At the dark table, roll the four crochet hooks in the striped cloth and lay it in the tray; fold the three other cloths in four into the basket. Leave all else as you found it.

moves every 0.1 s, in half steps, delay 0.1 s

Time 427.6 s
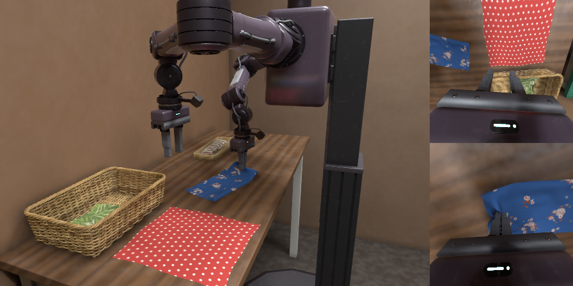C517 R527622544500600500438500422002e537524611 L471575458500600500446500416036e499495392

R507516508500500500506
R507510508499500502515
R510506507
R511504508497500501526
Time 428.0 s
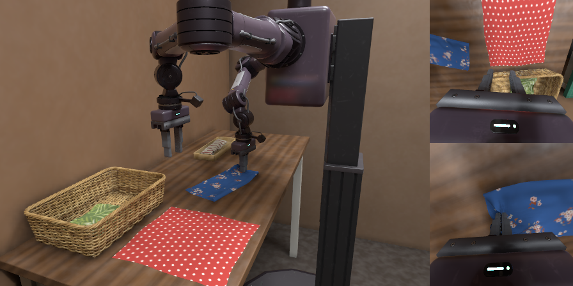C517 R528625545499600500438499422002e539526613 L471575458500600500446500416036e499495392

R509502509
R508502511499500502515
R508502511499500502500
R507500508499500502506
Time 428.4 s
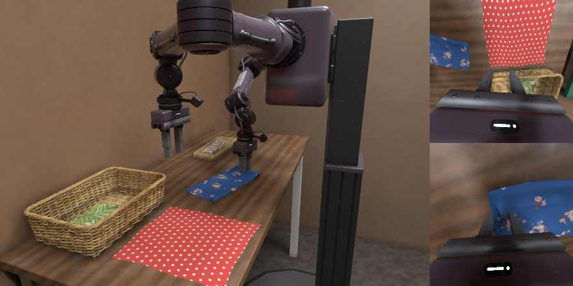C517 R530626547499600498438498422038e542525615 L471575458500600500446500416036e499495392

R506500505499500502500
R507502504
hold
hold
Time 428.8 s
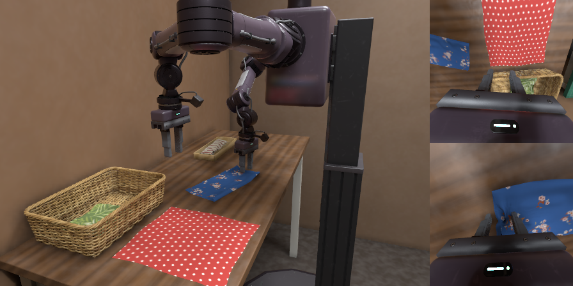C517 R531626549498600498438497422044e545525617 L471575458500600500446500416036e499495392

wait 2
R504504497500500500496
R505506496
R505506494
R505508496
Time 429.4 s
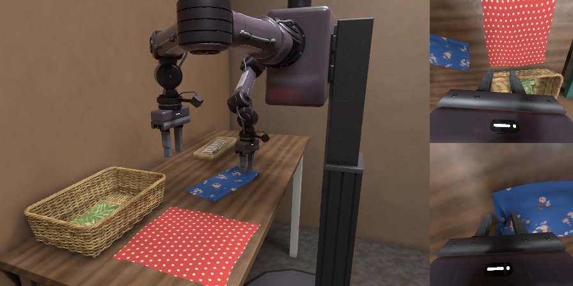C517 R532626548498600498438497422044e545525617 L471575458500600500446500416036e499495392

R504510497
R503508499
R503506499
hold
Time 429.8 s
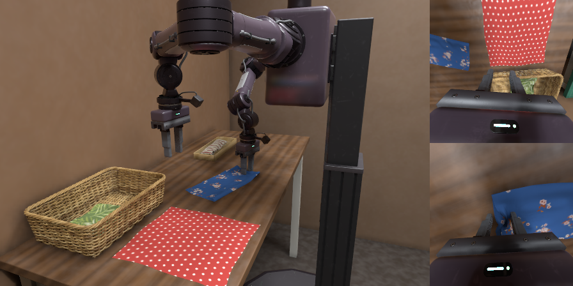C517 R532627548498600498438497422040e544526616 L471575458500600500446500416036e499495392

hold
R501506498500500500495
hold
R499506497
R499506497500500500495
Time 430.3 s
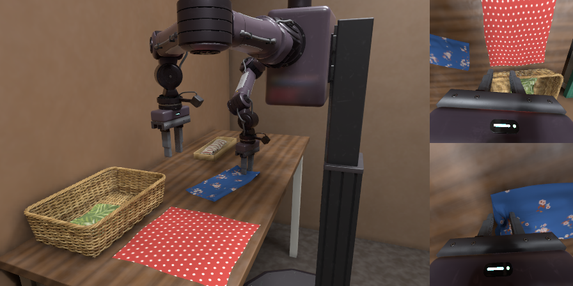C517 R532628547498600498438497422035e544526616 L471575458500600500446500416036e499495392

R499506497
R499506497500500500495
R498506495
R498506495501500498495
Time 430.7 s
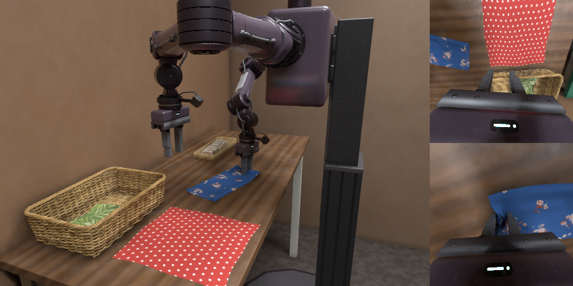C517 R531627547498600497438497422025e544526616 L471575458500600500446500416036e499495392

R497506494
R498506495500500500495
R498506495
R499506497500500500495
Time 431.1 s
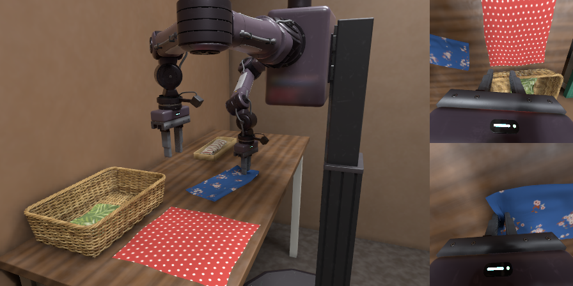C517 R530627545498600498438497422015e542527614 L471575458500600500446500416036e499495392

R497506496
R497506496500500500497
R498506495
R498506495500502500497
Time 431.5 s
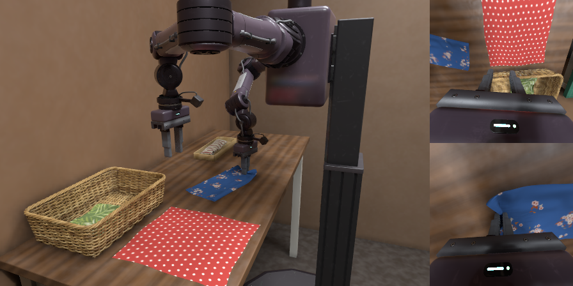C517 R530627545498600498438497421006e541527614 L471575458500600500446500416036e499495392

hold
R501506498500500500500
hold
hold
R500500500500500500504
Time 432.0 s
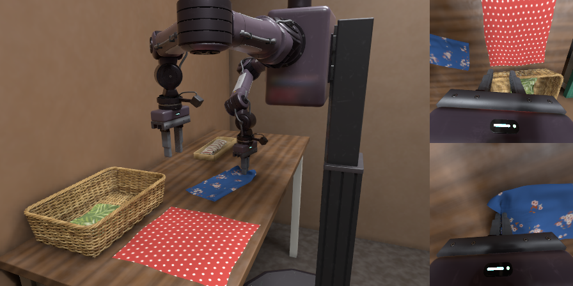C517 R529627544498600498438497422002e541527613 L471575458500600500446500416036e499495392

R500492500501500498500
R499484497503500499500
R500476496503500499500
R498474495504500497500
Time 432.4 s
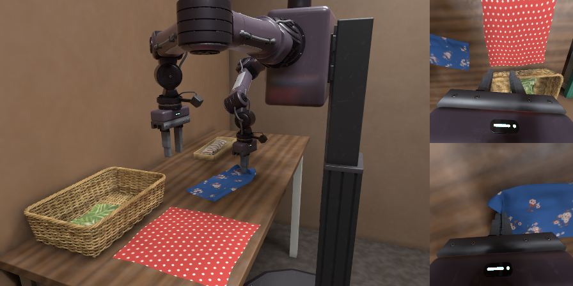C517 R529625544499600499438498422002e540527613 L471575458500600500446500416036e499495392

R495476493
R494478490
R493478487
R493478487e481484488
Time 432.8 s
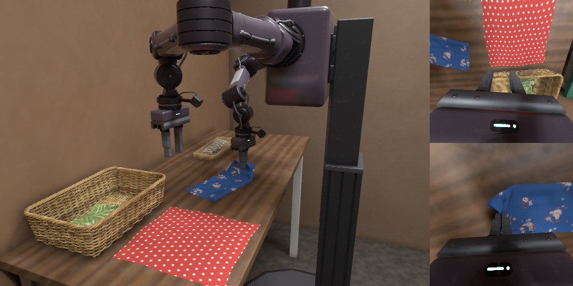C517 R527619542500600500438500422002e536525611 L471575458500600500446500416036e499495392

R491480486e475474487
R494484490e477472488
R497490494e482476491
R499496497
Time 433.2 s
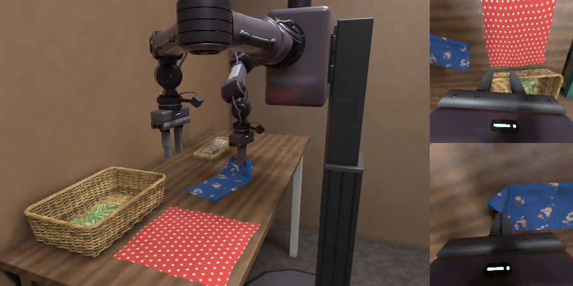C517 R525614539500600500438500422002e532520608 L471575458500600500446500416036e499495392

hold
hold
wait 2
R498498495 L501502498
R494492490 L500502496e504496497
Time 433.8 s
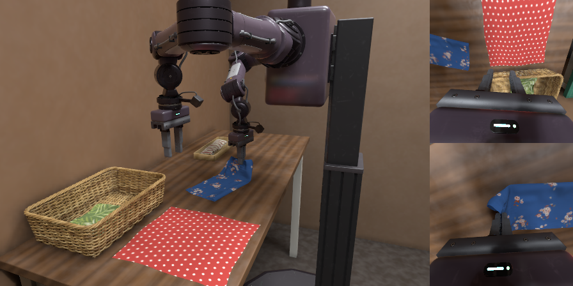C517 R525614539500600500438500422002e531518607 L471575458500600500446500416036e499495392

R489484483503500499500e474480475 L498502490e508494497
R485480477504500497500e463464463 L497500489e509498496
R483478473505500496500e461460457 L496500487e510500494
R481478472e468470458 L498502487e507496495
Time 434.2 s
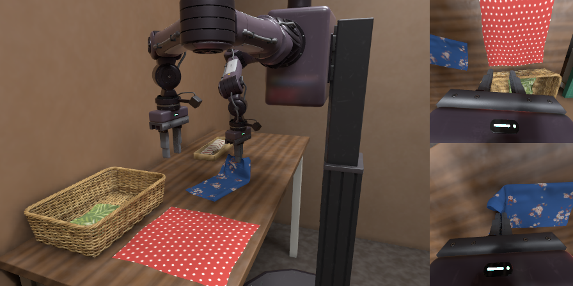C517 R522610535501600502438502422002e526514602 L470575456500600500446500416036e500494391

R479480471504500497500 L497502492
R481484472505500496500 L500500496
R489492483
hold
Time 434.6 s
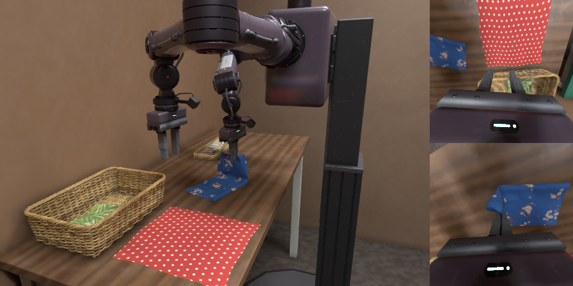C517 R517606528504600505438506422002e519510593 L469575454500600500446500416036e502494390

R502502501
hold
L502502501
hold
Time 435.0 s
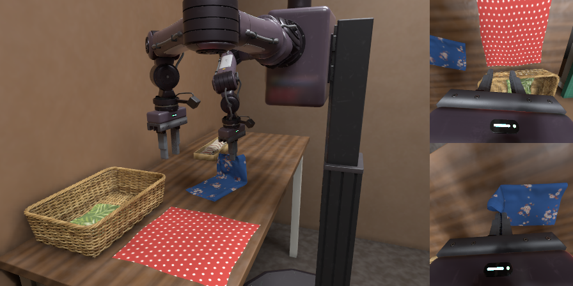C517 R517606528504600505438506422002e519510592 L469575454500600500446500416036e502494390

hold
hold
hold
R502502505 B499502500
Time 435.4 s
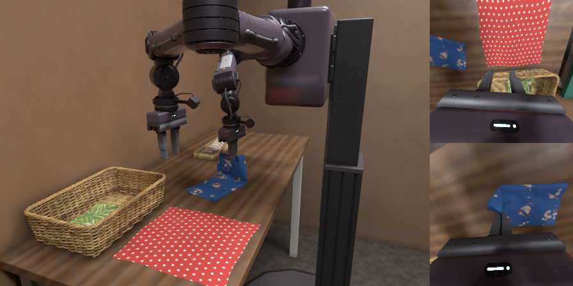C517 R517606528504600505438506422002e519510592 L469575454500600500446500416036e502494390

R502502510 B499504500
R503500511 B498505500
R504500513 B497507500
R503502520 B496509500
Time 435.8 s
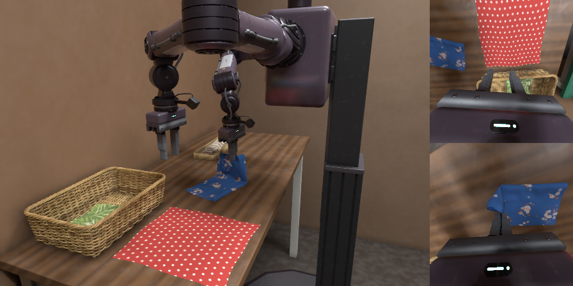C517 R517606528504600504438506422002e519509593 L469576452500600500446500416036e502494389

R502502522 B496510500
R501502523 B496511500
R502502526 B496512500
R503502529 B495513500
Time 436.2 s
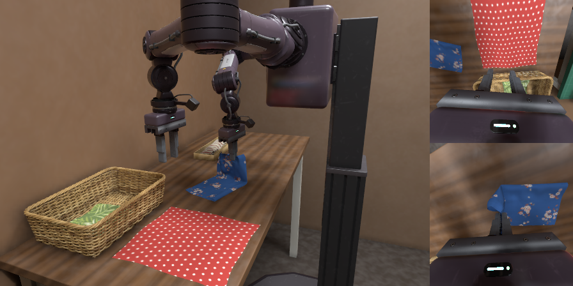C517 R517606528504600505438506422002e522509592 L469575447500600500446500416036e501494384

R502502530 B495514500
R504500531 B494514499
R504500531 B494514499
R504502531 B494515500
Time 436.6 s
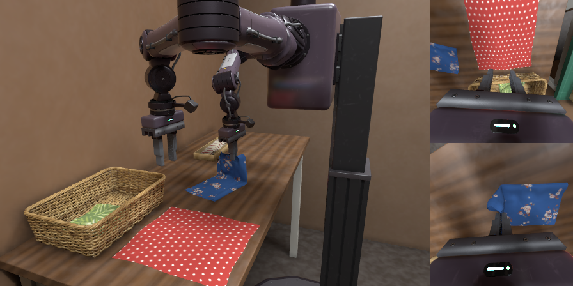C517 R517606528504600504438506422002e525507591 L469576440500600500446500416036e501494378

R504502531 B495515500
R502502530 B495514500
R503502529 B495513500
R503502529 B495513500
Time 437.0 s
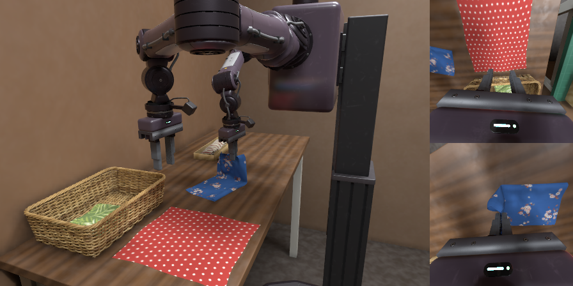C517 R517606528504600505438506422002e530506590 L468576433500600500446500416036e501494371

R504502527 B495512500
R503502524 B496511500
R503500520 B496510500
R502500517 B497508500
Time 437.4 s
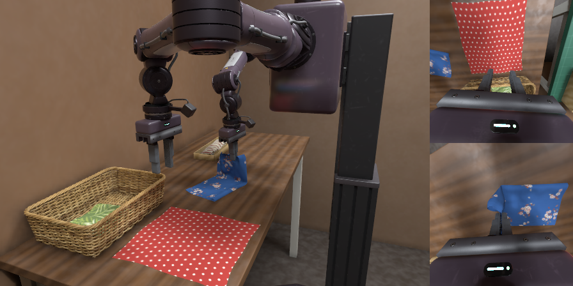C517 R517606528504600505438506422002e534505588 L468575428500600500446500416036e501494365

R502502514 B498506500
R502502513 B498505500
R503502508
Re498492499 B499501500
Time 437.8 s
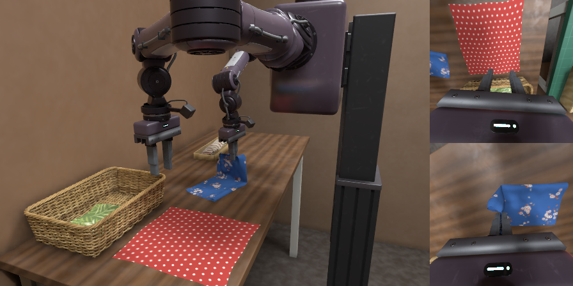C517 R517606528504600505438506422002e536505587 L468575425500600500446500416036e500494362

hold
hold
hold
hold
R497500496
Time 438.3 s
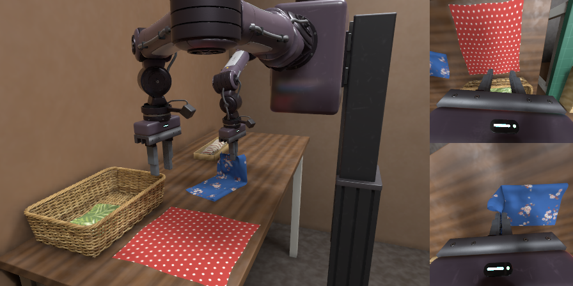C517 R517606528504600505438506422002e536504587 L468575425500600500446500416036e501494362

R492496489504500497500
R483492480506502497500
R474492475507502495500e453484455
R472492472508502493500e448470444
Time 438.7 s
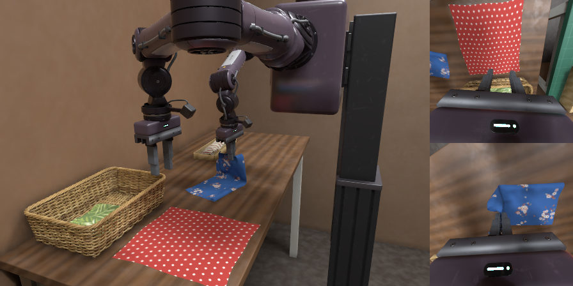C517 R515604525506600507437510423002e532504583 L468575425500600500446500416036e501494362

R471494469510500494500e447466437
R474500468510500494500e452476432
R474506468508500493500e459490431
R474512468508500493500e463496429
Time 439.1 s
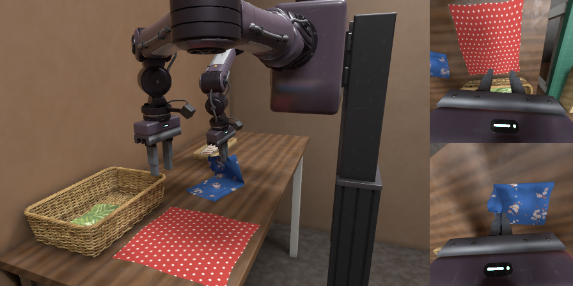C517 R508604518512598514438519424002e521498569 L468575425500600500446500416036e501494362

R475516469508500493500e466498426
R475518469509500496500e472504433
R477522470510500494500e475518435
R479526471508500493500e480522435
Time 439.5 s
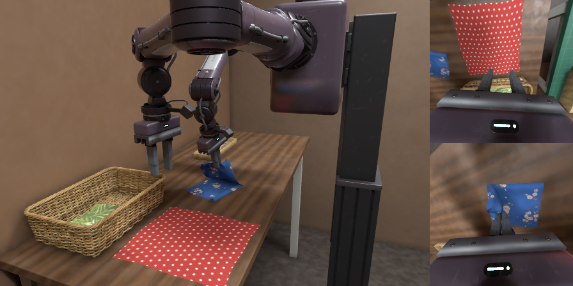C517 R502607512517596521439527425002e513497554 L468575425500600500446500416036e501494362

R481528472507500495500
R482528475507500495500
R484528478507500495500
R489522483506500497500
